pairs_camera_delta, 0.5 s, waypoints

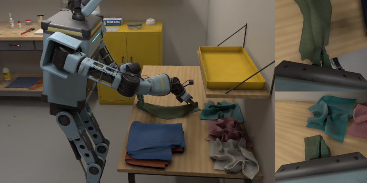R 327 71 1738, 66 54 52, 34 41 -85, 4. L 24 60 1787, 24 93 28, -61 37 -71, 7. Base. Camera 1717, -4 -89 -45

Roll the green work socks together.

R: position x=+6 y=-1 z=+35 grip=-3 | L: position x=+5 y=-1 z=+35 rotation rx=+0.1 ry=-0.1 rz=+0.1 grip=+1 | base forward=+0 left=+0 turn_left=+0.0
